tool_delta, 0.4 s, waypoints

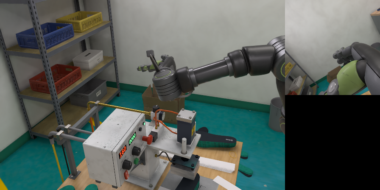R 17 348 851, -61 21 76, 78 -2 63, 83, tips 16 -2 113, 25 100 110, 7 102 114, -11 102 110, -29 98 91. Camera 1639, -3 48 88, 100 6 0

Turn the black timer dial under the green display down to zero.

R448426491523497529500
